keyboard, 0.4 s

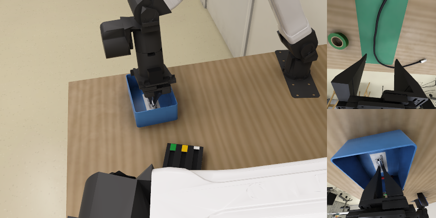R -50 580 604, 6 96 -26, 97 1 26, 8. L -6 491 120, -2 100 0, 6 0 -100, 75. Camera 599, -3 71 70, 100 4 0

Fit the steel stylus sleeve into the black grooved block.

R> d10 r11 w3 i1 e2 l3 x2
